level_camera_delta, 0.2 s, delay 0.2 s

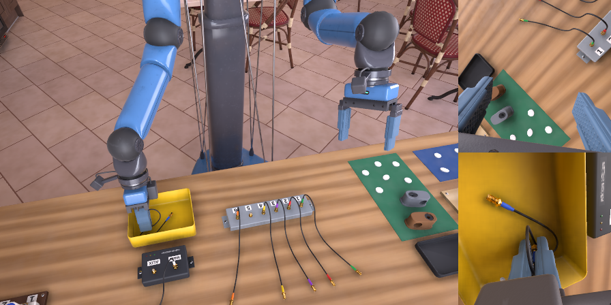R -218 664 400, 7 94 -34, 21 -34 -92, 8. L 301 454 488, 5 91 -42, -65 35 67, 94. Camera 688, -1 71 70, 100 1 0

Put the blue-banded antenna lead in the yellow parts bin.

R500500500500500500513 L500500500
